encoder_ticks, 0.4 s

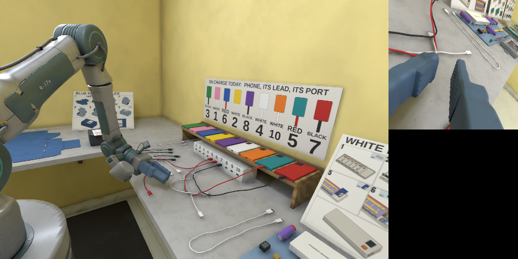R joints -69 51 117 -72 76 -26, 388 283 59, 77 -57 -30, -51 -82 25, 20. Torso joints 143. Base. Camera 357 -332 426, 20 94 -28, 98 -20 4
1269,2628,3384,1231,2911,1750,20,143,0,0,2048

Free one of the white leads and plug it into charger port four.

1294,2641,3370,1219,2909,1746,13,143,0,0,2048
